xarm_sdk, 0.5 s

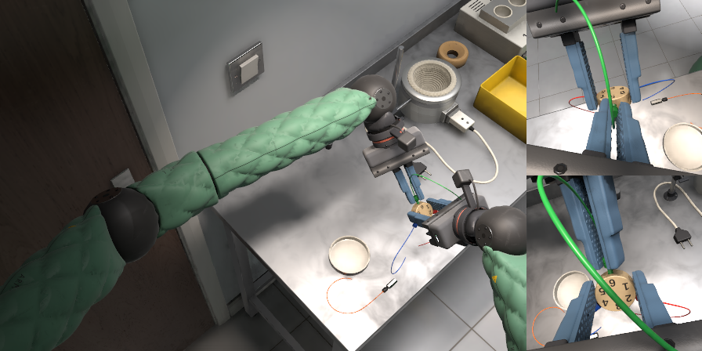R 712 -397 190, 56 45 -70, 63 -77 1, 39. L 735 -378 210, -55 -45 -70, -35 89 -30, 7. Camera 158 -187 1190, 52 9 -85, 8 -100 -6
right.set_servo_cartesian([711.8, -397.2, 189.7, 179.4, -45.6, 39.7])
right.set_gripper_position(300)
left.set_servo_cartesian([734.5, -377.8, 209.7, -157.2, -40.2, -173.7])
left.set_gripper_position(54)

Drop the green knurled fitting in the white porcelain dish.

right.set_servo_cartesian([711.8, -397.2, 189.9, 179.5, -45.7, 39.6])
right.set_gripper_position(227)
left.set_servo_cartesian([734.6, -377.0, 209.6, -212.7, -33.7, -91.5])
left.set_gripper_position(3)
